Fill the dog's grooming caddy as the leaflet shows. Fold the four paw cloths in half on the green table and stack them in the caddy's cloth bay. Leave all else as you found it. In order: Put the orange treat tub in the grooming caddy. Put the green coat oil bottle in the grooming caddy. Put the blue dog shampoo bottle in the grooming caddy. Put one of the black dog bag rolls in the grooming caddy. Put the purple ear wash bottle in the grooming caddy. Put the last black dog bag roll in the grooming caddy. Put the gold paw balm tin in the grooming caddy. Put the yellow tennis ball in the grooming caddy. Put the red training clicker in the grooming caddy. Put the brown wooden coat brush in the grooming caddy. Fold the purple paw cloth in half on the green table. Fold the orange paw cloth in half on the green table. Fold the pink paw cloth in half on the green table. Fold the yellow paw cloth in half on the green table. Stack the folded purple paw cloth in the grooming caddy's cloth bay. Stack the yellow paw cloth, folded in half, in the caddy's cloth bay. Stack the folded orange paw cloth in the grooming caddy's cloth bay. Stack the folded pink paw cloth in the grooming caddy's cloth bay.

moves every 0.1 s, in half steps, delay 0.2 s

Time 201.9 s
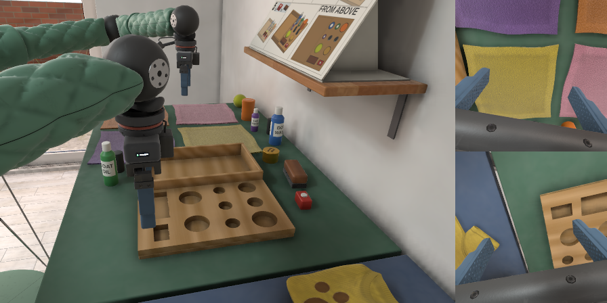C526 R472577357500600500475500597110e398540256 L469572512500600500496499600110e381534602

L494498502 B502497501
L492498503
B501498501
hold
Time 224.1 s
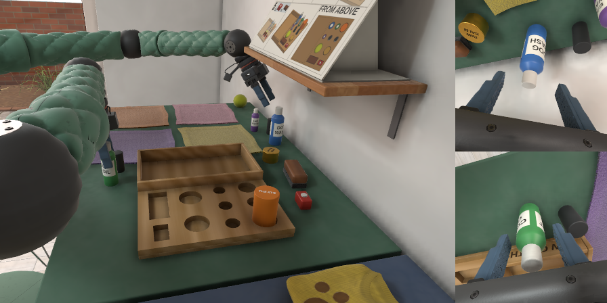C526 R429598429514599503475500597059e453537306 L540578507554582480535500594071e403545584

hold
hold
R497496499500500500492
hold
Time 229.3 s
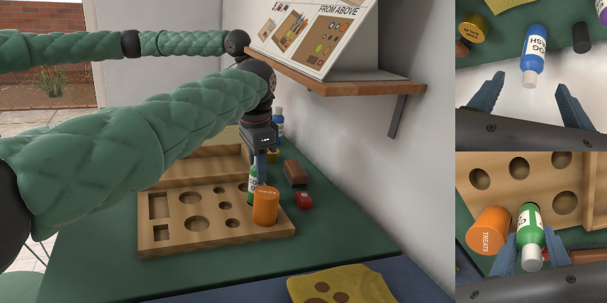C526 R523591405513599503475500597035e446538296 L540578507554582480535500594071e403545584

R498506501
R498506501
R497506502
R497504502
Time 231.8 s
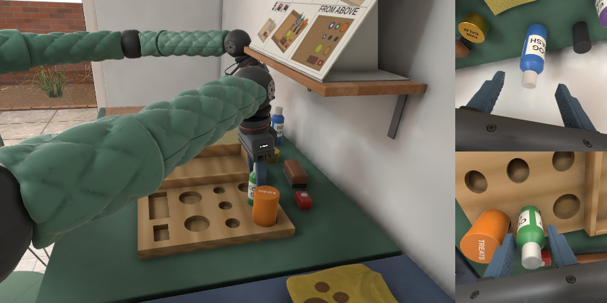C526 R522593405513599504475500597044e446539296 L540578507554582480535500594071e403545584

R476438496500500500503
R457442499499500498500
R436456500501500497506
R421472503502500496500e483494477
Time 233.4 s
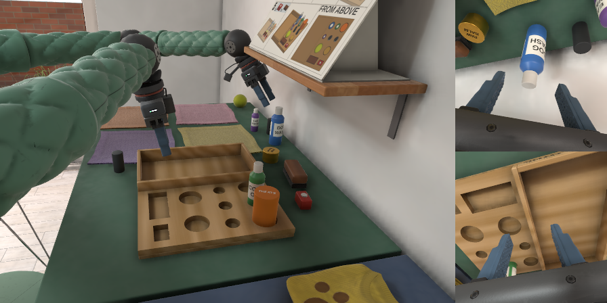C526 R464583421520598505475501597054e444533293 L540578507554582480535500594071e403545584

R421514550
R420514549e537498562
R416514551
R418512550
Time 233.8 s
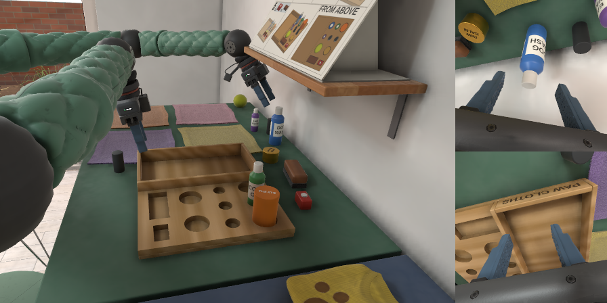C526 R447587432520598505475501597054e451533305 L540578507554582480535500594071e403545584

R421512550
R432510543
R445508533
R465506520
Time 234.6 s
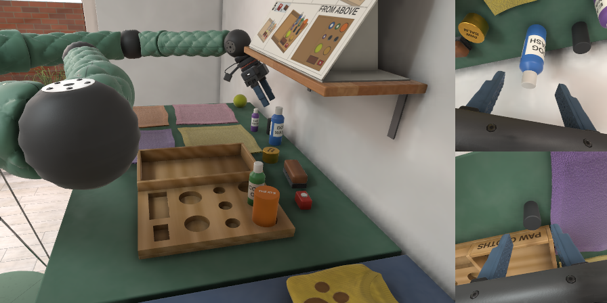C526 R427591445520598505475501597054e461533326 L540578507554582480535500594071e403545584

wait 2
L501500497
L502504496
L507512496
L511518495
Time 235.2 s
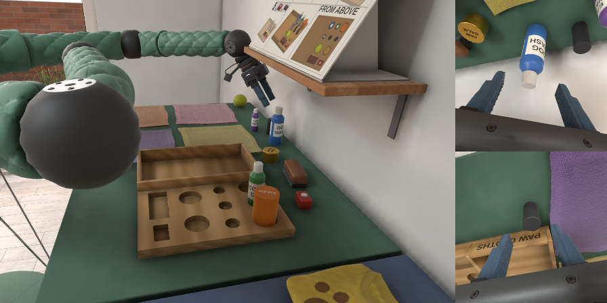C526 R427591445520598505475500597054e462533326 L541579507554582480535500594071e403545583

L518526491
L521530492
L522534491
L522536491
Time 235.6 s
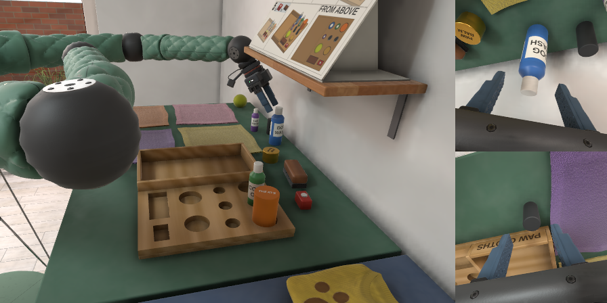C526 R427591445520598505475500597054e462533326 L544584505554582480535500594071e406548581

L522534491e526518470
L522532491e525522468
L519526493e524520471
L513524494
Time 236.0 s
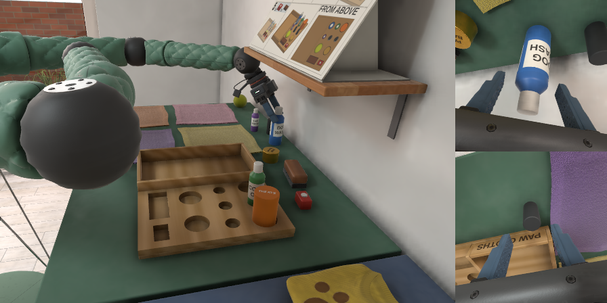C526 R427591445520598505475500597054e462532327 L550592503554582480535500594071e409551576

L509514499
L505504497
hold
hold
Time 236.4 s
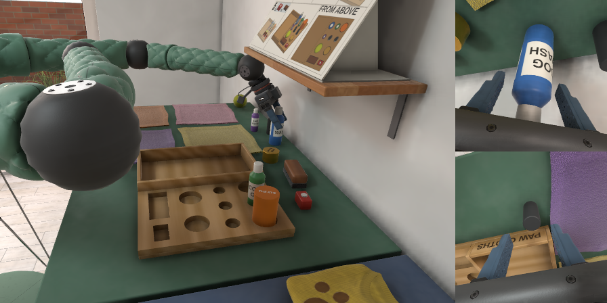C526 R427591445520598505475500597054e462533326 L552596502554582480535500594071e411553574

hold
hold
L497496499500500500492
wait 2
L498496501500500500492
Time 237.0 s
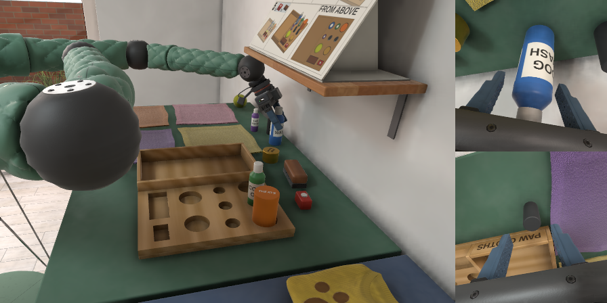C526 R427591445520598505475500597054e462533326 L552597502554582480535500594071e411553574

hold
L497496499500500500492
hold
L497498499500500500492
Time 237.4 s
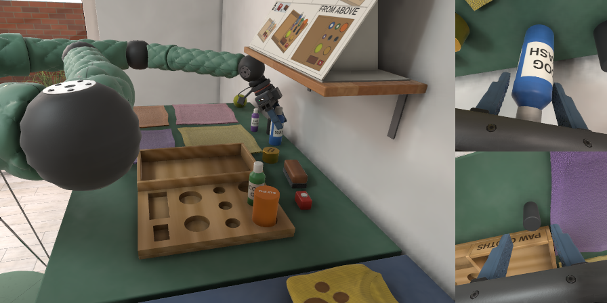C526 R427591445520598505475500597054e462533326 L552596502554582480535500594049e411553574

hold
L498498501500500500492
hold
hold
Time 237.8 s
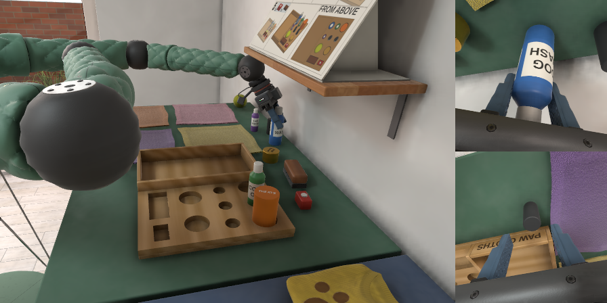C526 R427591445520598505475500597054e462533326 L552596502554582480535500594043e411553574

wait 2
L497494499
L493490500
L487480501
L477472501
L447472495
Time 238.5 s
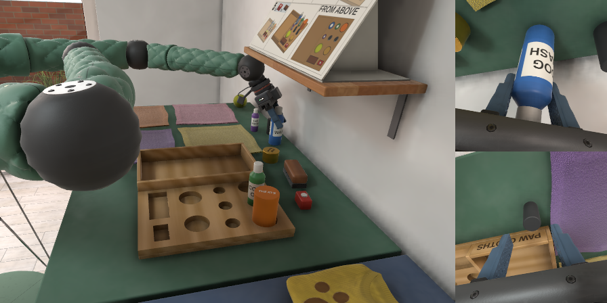C526 R427591445520598505475500597054e462533326 L551595502554582480535500594043e410553575

L422474493
L410474488e464496540
L407472483e462490541
Re500502496 L411470478e469490529
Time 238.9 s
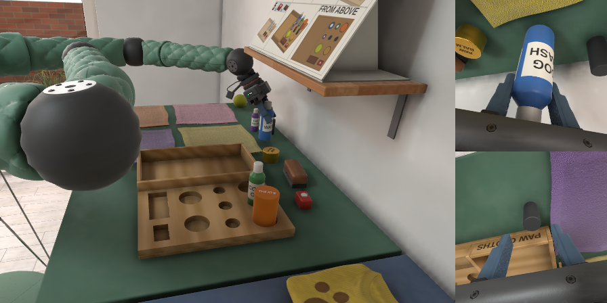C526 R427591445520598505475500597054e462533326 L538590501554582480534500594043e403551583

L415466474e470492528
L419452466e480480520
L423458461
L435454446500500500500
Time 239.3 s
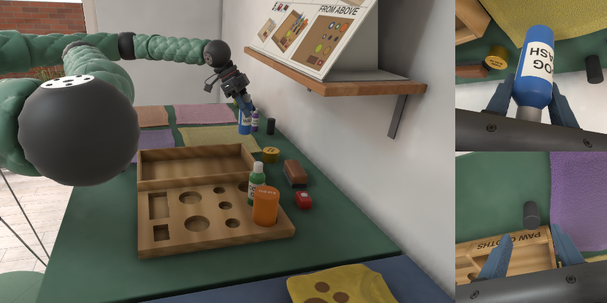C526 R427591445520598505475501597054e461533326 L520584496554582480534500594043e396546591

L450462432500498500500
L473472416500496500500
L494480409500494500500e555492449
L509488402500494500500e565492435
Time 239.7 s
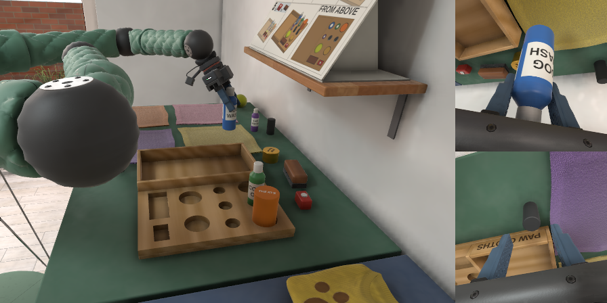C526 R427591445520598505475501597054e461532326 L510577484554582481533500594043e398543589

L516492405500494500500e565492430
L518498408500494500500e564502426
L519494410500494500500e560498426
L519494407500494500500
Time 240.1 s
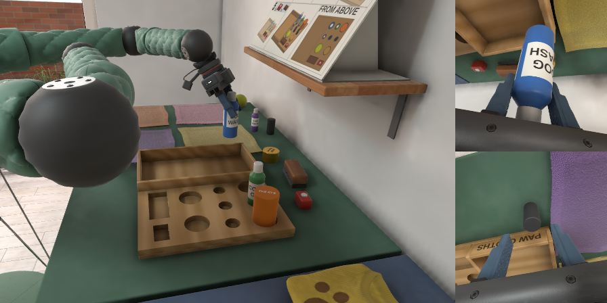C526 R427591445520598505475500597054e462532327 L512576464555582484529500596043e410540576

L519494410500494500500
L518494408499494498500
L519494410501494497500e551502416
L517494411501494497500e546498416
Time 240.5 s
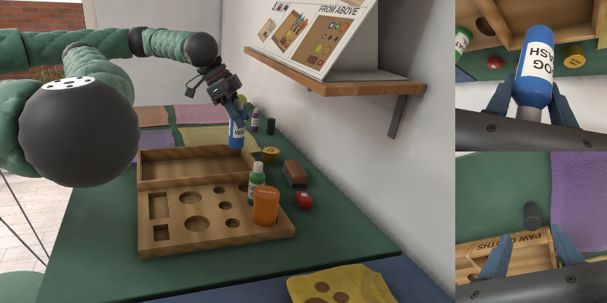C526 R427591445520598505475500597054e462532326 L517575444555582486524500597043e421539559

L515494412500494500500e542498417
L515504419500494500500e539506416
L514512429500494500500e533512425
L510526456e521524451
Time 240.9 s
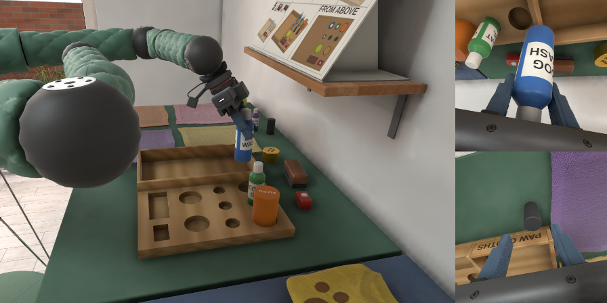C526 R427591445520598505475500597054e462532327 L520576428556582489521499598043e428538547

L503534482e509528480
L500538496499500498500
L498532501
L498528501
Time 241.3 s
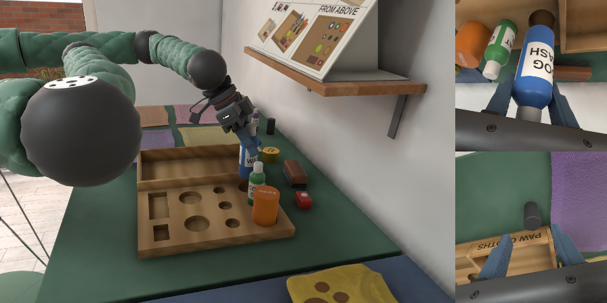C526 R427591445520598505475500597054e462532327 L522582419556582490518499598043e432540536

L498520501
L497514502
L497506502
hold
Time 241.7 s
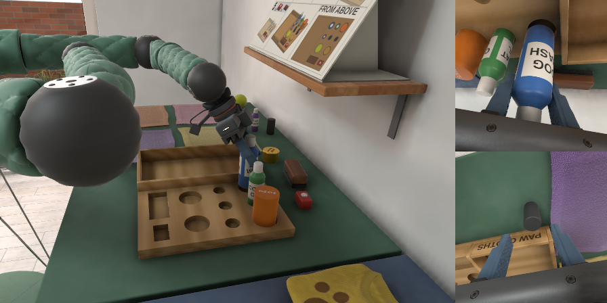C526 R427591445520598505475500597054e462532327 L522589419557582490518499598043e432544536

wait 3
L497496502
L497500502
L498504504
L497506502
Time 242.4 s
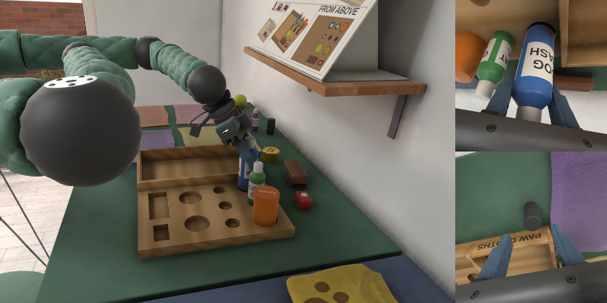C526 R427591445520598505475500597054e462532327 L522589419557582490518499598043e432545536

L497504502
L497504499
L498504501
L497506502
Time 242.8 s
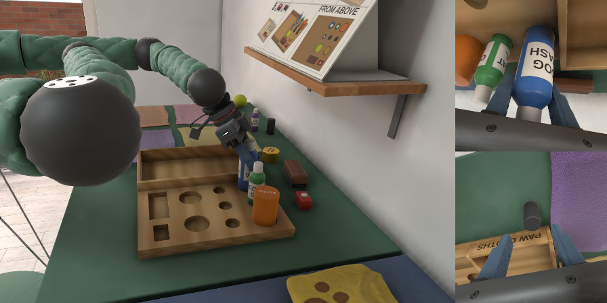C526 R427591445520598505475500597054e462532327 L522591420557582490518499598043e432546537

L497506502
L496506500
L497506499
L497506499
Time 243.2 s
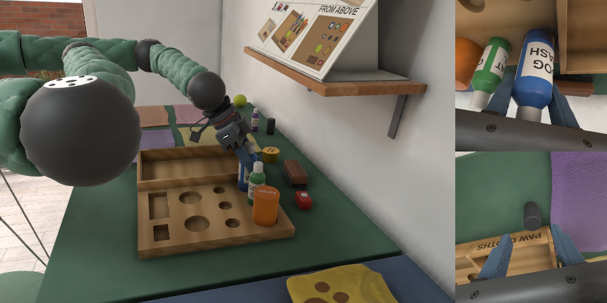C526 R427591445520598505475500597054e462532327 L522593420557582490518499598043e432547537

L497496502
hold
R498498501 L498496501
hold
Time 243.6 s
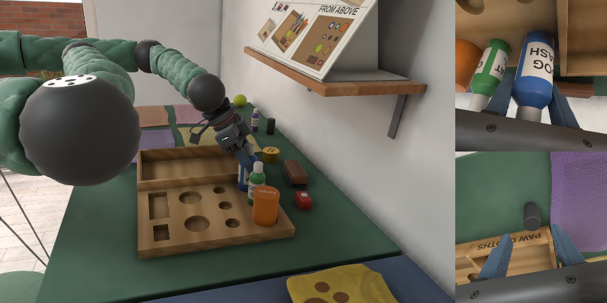C526 R427591445520598505475500597054e462532327 L522594420557582490518499598043e432548537

hold
hold
L498496501500500500510
L498496501500500500509
hold
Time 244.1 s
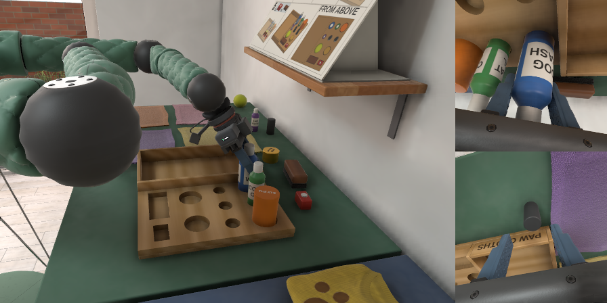C526 R427591445520598505475500597054e462532327 L522594420557582490518499598043e432548537

L496496500
hold
L494492502
L492488503
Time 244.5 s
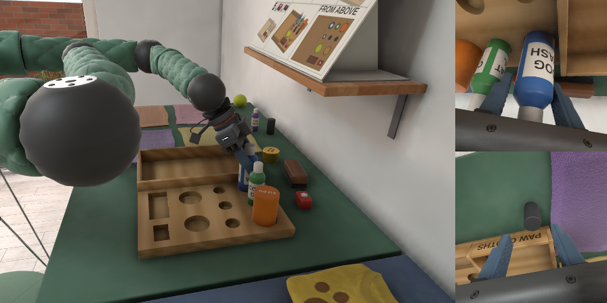C526 R427591445520598505475500597054e462532327 L522594419557582490518499598052e432548536

L485478502
L477468505
L468454506
L460446509
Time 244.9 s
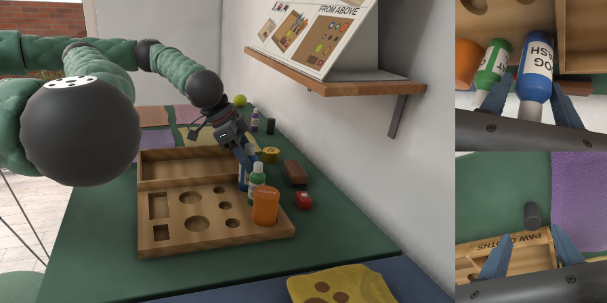C526 R427591445520598505475500597054e462532327 L520591420557582490518499598052e432547537

L458444524501498502500e491474523
L460448542499494503500e485476533
L466464566500490507500e478486547
L471482589499488510500e471496559
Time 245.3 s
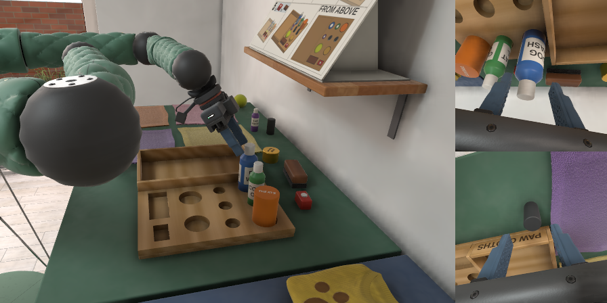C526 R427591445520598505475500597054e462531327 L513581423556582491517499598052e430542542

L478488599499486510500
L479492598499486510500
L485494600500486512500
L489496602502486511500e466506555
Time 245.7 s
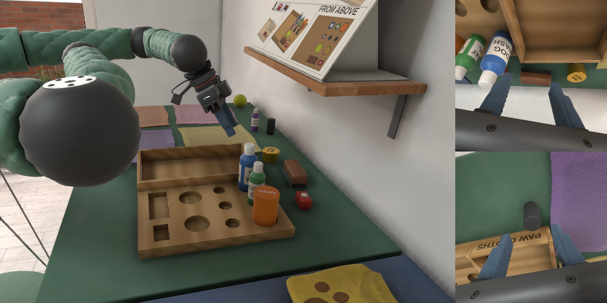C526 R427591445520598505475500597054e462532327 L508577441552585495509501600052e424538555

L493498601501486509500e463500554
L494500599500486507500
L499502600500486507500
L502498600500488507500
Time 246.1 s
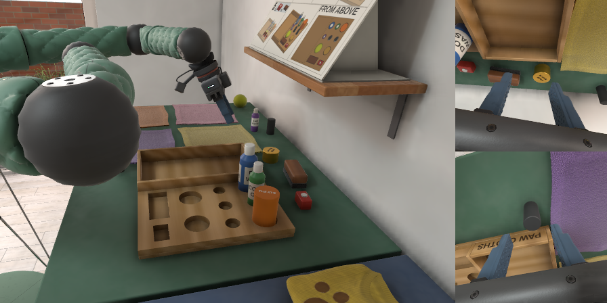C526 R427591445520598505475500597054e462532326 L506578465546589501497500600052e414539570

L505504601500488507500e464508544
L505504598499488506500
L505502598499488506500
L504506599500488507500
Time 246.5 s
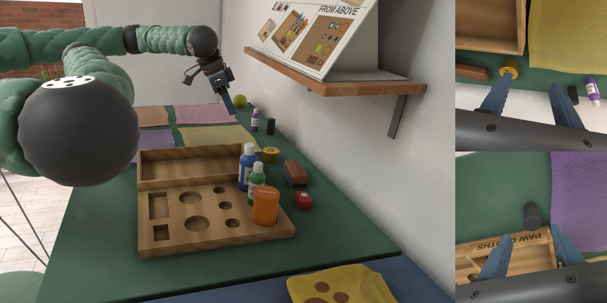C526 R427591445520598505475500597054e462532326 L508578483541591504489501599052e408539578

L508504599500488507500e474506526
L510504598499488506497e476504525
L519506597500490504500
L527510592500492504500
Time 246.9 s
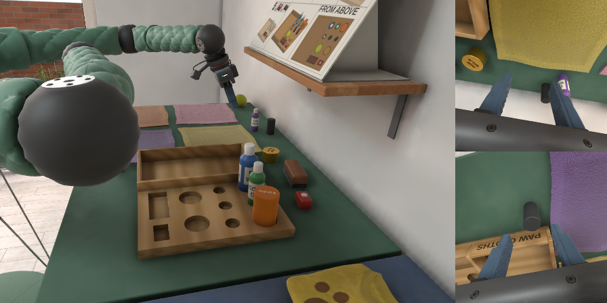C526 R427591445520598505475500597054e462532326 L511580507536593507480501598049e398540588

L544518584499494503500
L555516572
Re499506498 L554516556500498500500e522512482
L547512541e524508478
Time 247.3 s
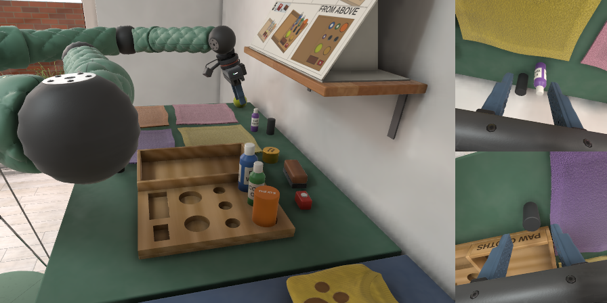C526 R427591445520598505475500597054e462531326 L518583523533594508476501597049e396542590

L533504526
L517502515
L507500507
hold
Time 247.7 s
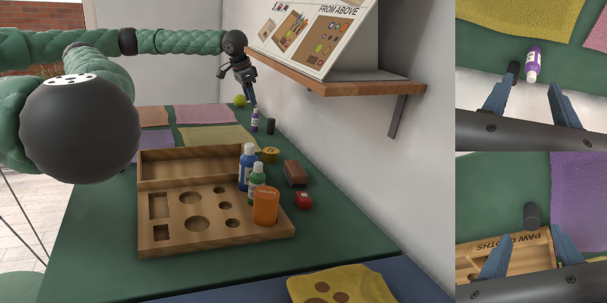C526 R427591445520598505475500597054e462531326 L527586531533594508475501597049e398543588

hold
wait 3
L498496497
hold
L498496497
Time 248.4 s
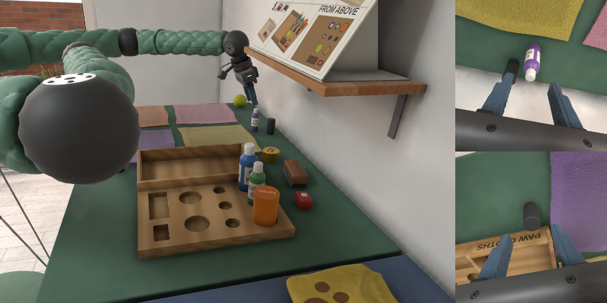C526 R427591445520598505475500597054e462531326 L528586531533594508475501597049e399543588

hold
L499496498
hold
R499500498
R501506497
R502514499
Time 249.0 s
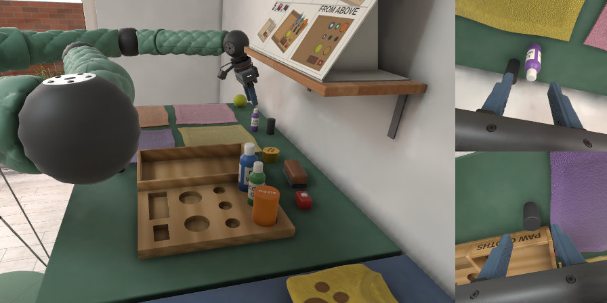C526 R427591445520598505475500597054e462531326 L528586531533594508475501597049e399543588

R501522502
R503530501
R506538501
R506544501
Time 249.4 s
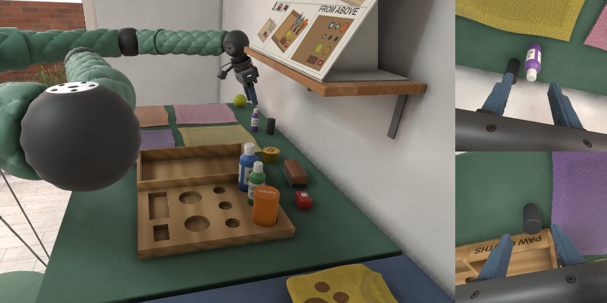C526 R428596445520598505475500597054e462535326 L528586531533594508475501597049e399543588

R505542504502500499500
R504536502
R503526501
R500518500
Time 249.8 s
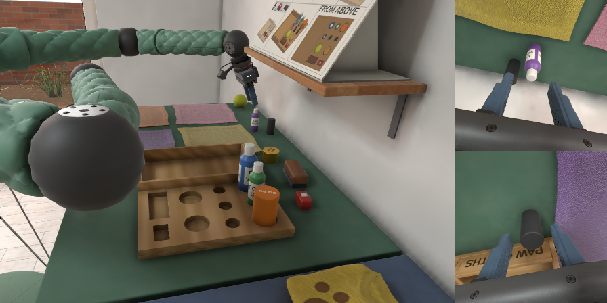C526 R429605446520598505475500597054e462541326 L528586531533594508475501597049e399543588

R500510500
R498504501
hold
hold
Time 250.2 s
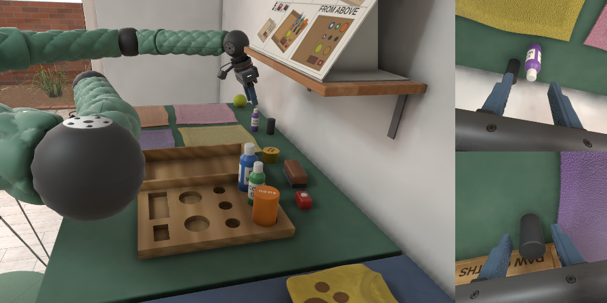C526 R430608446520598505475500597054e462543326 L528586531533594508475501597049e399543588

hold
R499496498500500500493
hold
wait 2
R498498501500500500493
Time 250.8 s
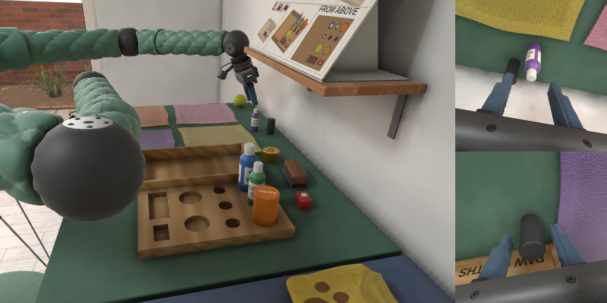C526 R430608446520598505475500597047e462543326 L528586531533594508475501597049e399543588

hold
R497498499500500500493
hold
R499498498500500500493
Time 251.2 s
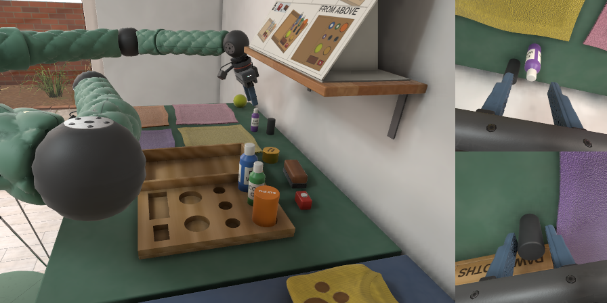C526 R430608446520598505475500597033e462543327 L528586531533594508475501597049e399543588

hold
R500498500500500500493
hold
R497498499
hold
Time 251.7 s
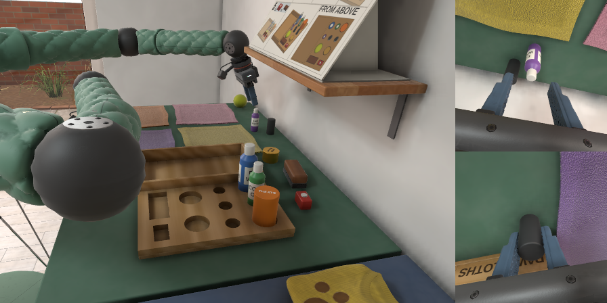C526 R430608446520598505475500597029e462543326 L528586531533594508475501597049e399543588

hold
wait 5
R499492498
R499484498
R499472498
